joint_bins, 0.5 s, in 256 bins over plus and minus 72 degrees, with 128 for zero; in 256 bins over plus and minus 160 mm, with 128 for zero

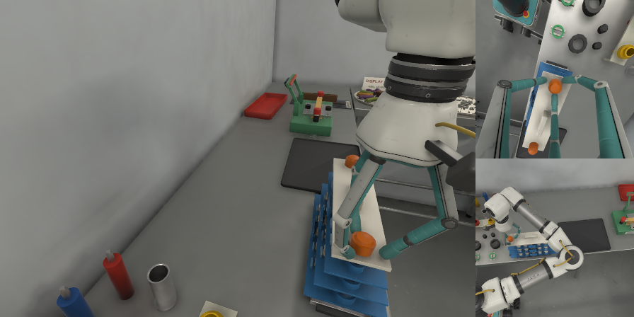R joints 93 70 -71 120 -84 104 -122, 410 -274 146, 0 0 -100, 99 -14 0, 38, tips 0 -26 199, 22 13 199, -22 13 199. Torso joints 263. Base. Camera 474 -6 414, 35 -78 -52, -92 -40 -2

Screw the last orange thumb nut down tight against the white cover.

125 128 132 128 128 129 76 35 128 133 128 123 125 128 132 126 128 128 128 128 128
